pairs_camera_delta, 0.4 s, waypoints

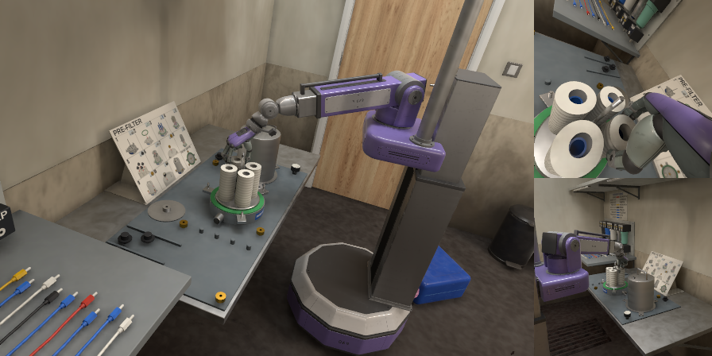R -114 -60 1428, -12 85 51, -90 12 -41, 51, tips 15 13 122, 24 79 123, 6 80 123, -8 29 64, -17 31 56. Base. Camera 1555, 14 -86 -49

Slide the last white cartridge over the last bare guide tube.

position x=-1 y=+6 z=+4 rotation rx=+0.0 ry=+0.0 rz=+0.1 grip=-15 thumb thumb_x=+1 thumb_y=+30 thumb_z=-8 index index_x=-1 index_y=-14 index_z=-1 middle middle_x=-1 middle_y=-18 middle_z=-5 ring ring_x=+0 ring_y=+0 ring_z=-1 little little_x=+0 little_y=+0 little_z=+1 | base forward=+0 left=+0 turn_left=+0.0
